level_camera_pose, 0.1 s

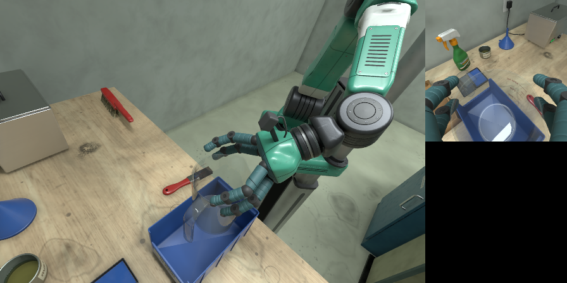R 59 323 245, -81 58 -9, -11 0 99, 103, tips 18 -59 147, 18 60 146, -18 63 146, -18 -63 146. Camera 1516, 10 69 72, 99 -15 0
R515581311419558491489500599103t500500500i500500500m500500500r500500500

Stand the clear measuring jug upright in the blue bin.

R515589311419558492490500599103m500467500r500533501
